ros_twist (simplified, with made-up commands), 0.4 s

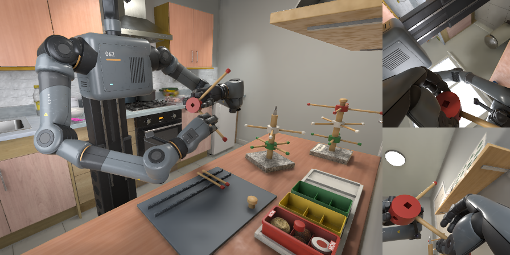R 500 55 286, -21 96 -16, 58 25 77, 23, tips 16 27 124, 25 66 125, 6 66 125, -13 40 66. L 425 85 340, 28 -95 -13, 96 28 8, 46, tips 16 -15 123, 26 -77 125, 6 -78 125, -14 -43 56. Base. Camera 872 -457 474, -62 72 -30, 76 65 0

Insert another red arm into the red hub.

right_twist: {linear: {x: 0.002, y: -0.063, z: -0.034}, angular: {x: -0.54, y: -0.22, z: 0.10}}
right_gripper: {position: 0.023}
right_thumb: {thumb_x: 0.000, thumb_y: 0.000, thumb_z: 0.000}
right_index: {index_x: 0.000, index_y: 0.000, index_z: 0.000}
right_middle: {middle_x: 0.000, middle_y: 0.000, middle_z: 0.000}
right_ring: {ring_x: 0.000, ring_y: 0.000, ring_z: 0.000}
left_twist: {linear: {x: 0.000, y: 0.000, z: 0.002}, angular: {x: 0.09, y: -0.40, z: 0.11}}
left_gripper: {position: 0.031}
left_thumb: {thumb_x: 0.000, thumb_y: 0.000, thumb_z: 0.000}
left_index: {index_x: 0.000, index_y: 0.000, index_z: 0.000}
left_middle: {middle_x: 0.000, middle_y: 0.000, middle_z: 0.000}
left_ring: {ring_x: 0.000, ring_y: 0.000, ring_z: 0.000}
cmd_vel: {linear: {x: 0.000, y: 0.000}, angular: {z: 0.000}}
